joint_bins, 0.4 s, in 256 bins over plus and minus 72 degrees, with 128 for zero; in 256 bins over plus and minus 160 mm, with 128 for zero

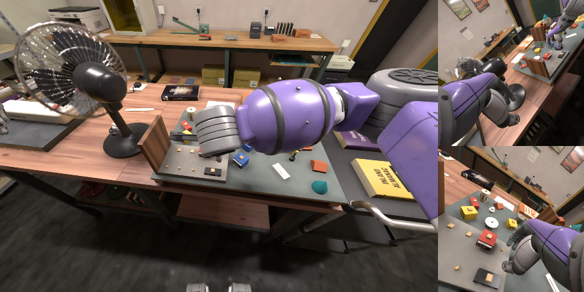R joints 107 22 -96 125 49 -102 116, 424 -8 114, 4 2 -100, 96 -27 3, 33, tips 15 22 124, 24 71 125, 6 71 126, -10 40 66. L joints 116 106 -70 112 112 -80 -20, 330 430 283, 0 0 -100, -87 49 0, 29, tips 15 -24 124, 24 -68 125, 6 -70 125, -10 -40 66. Torso joints 479. Base. Head 0 49. Camera 140 0 466, 66 0 -75, 0 -100 0

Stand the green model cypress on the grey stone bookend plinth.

130 136 132 107 131 132 128 89 128 128 128 128 128 128 128 128 128 128 128 128 128 128 128 128 128 128 128 78 128 128 128 128 128 128 128 128 128 128 128 128 127 128 128 128 128 128
